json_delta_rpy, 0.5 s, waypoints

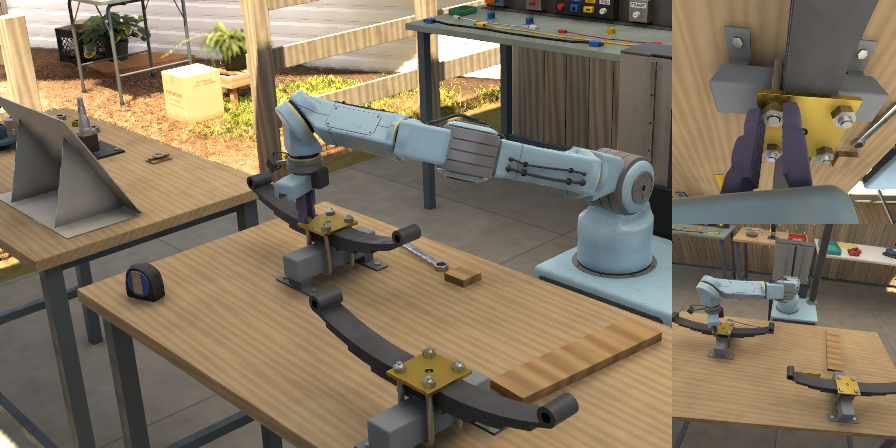R 571 -339 127, 0 -1 -100, -95 -31 0, 16. Camera 1645 1115 824, -57 -73 -37, -77 64 -7

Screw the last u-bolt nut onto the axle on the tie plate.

{"arm": {"position": {"x": 0.0, "y": 0.1, "z": 0.0}, "grip": 0.43}}
